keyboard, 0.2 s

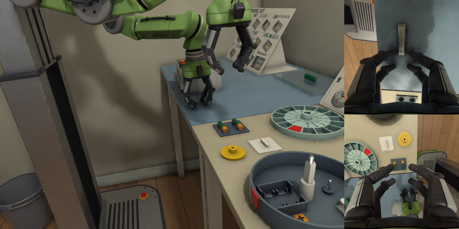R 117 152 580, 0 100 0, -100 0 -8, 30, tips 19 -23 147, 18 23 147, -18 23 146, -18 -23 147. L 57 330 817, 1 100 -1, 97 0 25, 26, tips 18 21 147, 18 -21 147, -18 -21 146, -18 21 147. Base. Camera 1147, -4 41 91, 99 11 0

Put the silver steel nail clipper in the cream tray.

L> f1
